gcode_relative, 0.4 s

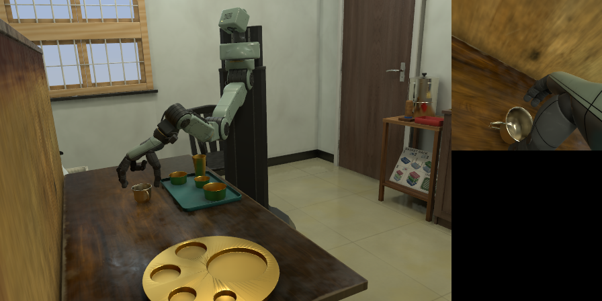R 801 -302 791, 2 -10 -99, 21 -97 10, 86, tips 20 3 148, 31 109 150, 8 109 150, -14 48 79. Base. Camera 1885 134 1185, -96 -12 -25, -11 99 -5

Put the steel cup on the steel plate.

G91 G1 X0.9 Y0.5 Z-26.2 A0.0 B0.0 C0.0 S85.7
